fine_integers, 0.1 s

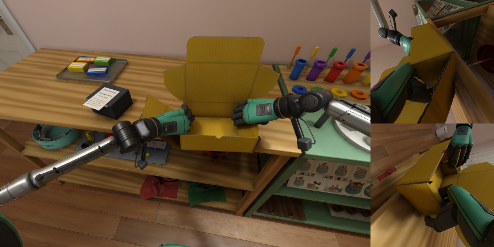R 548 -123 895, 51 2 -86, -9 100 -3, 37, tips 15 27 124, 21 82 126, 4 77 126, -12 76 121, -27 78 109. L 517 99 918, 91 -2 -41, -1 100 -6, 0, tips 15 -41 123, 22 -52 126, 5 -53 126, -13 -47 121, -27 -49 109. Base. Head 10 43. Camera 118 15 1335, 66 13 -74, 17 -98 -1
54840,-12313,89534,-1334,26004,-35,3747,1544,2739,12357,2079,8233,12561,415,7739,12566,-1201,7608,12134,-2720,7797,10883,51747,9907,91840,-508,19887,-565,0,1459,-4108,12324,2195,-5247,12617,476,-5325,12570,-1254,-4731,12146,-2748,-4917,10912,0,0,0,1759,7502

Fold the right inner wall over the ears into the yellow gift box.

54877,-12580,89400,-1225,26015,350,3179,1540,2967,12357,2077,7989,12560,416,7239,12466,-1201,7408,12134,-2719,7597,10883,51917,10048,91562,-496,19856,-492,0,1863,-7104,10823,1949,-3206,11578,491,-4393,12068,-1249,-4713,12137,-2741,-4913,10913,1,-3,-2,1759,7483
